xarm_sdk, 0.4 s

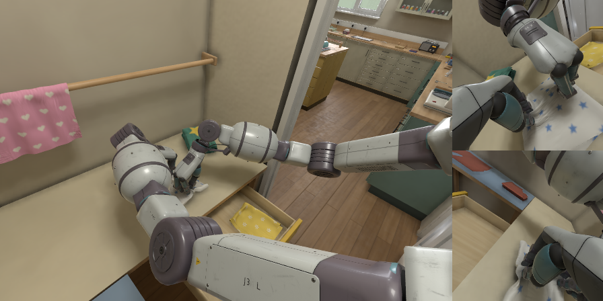R 677 7 847, 0 0 -100, 5 100 0, 0, tips 20 43 153, 30 61 155, 8 62 154. L 797 20 848, 0 -1 -100, 4 100 -1, 0, tips 23 -47 154, 30 -66 156, 6 -60 154. Base. Camera 226 414 1526, 46 -64 -61, -75 -65 12
right.set_servo_cartesian([676.9, 7.0, 847.1, -179.7, 0.3, 177.3])
right.set_gripper_position(0)
right.move_thumb(19.6, 43.1, 152.9)
right.move_index(29.5, 61.5, 154.5)
right.move_middle(8.0, 62.5, 154.1)
left.set_servo_cartesian([797.1, 19.9, 847.8, -179.6, 0.3, 177.7])
left.set_gripper_position(0)
left.move_thumb(23.4, -46.6, 154.0)
left.move_index(30.5, -65.6, 155.5)
left.move_middle(6.4, -59.8, 153.6)
base.move(0.0, 0.0, 0.0)

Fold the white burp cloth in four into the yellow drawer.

right.set_servo_cartesian([673.7, 8.4, 880.1, -179.7, 0.1, 177.2])
right.move_thumb(25.8, 80.8, 136.2)
right.move_index(27.5, 36.1, 141.3)
right.move_middle(7.2, 50.6, 147.8)
left.set_servo_cartesian([795.1, 17.8, 881.4, -179.6, 0.1, 177.7])
left.move_thumb(26.4, -87.4, 134.9)
left.move_index(28.6, -38.6, 142.1)
left.move_middle(7.0, -49.2, 147.6)
base.move(0.0, 0.1, 0.0)
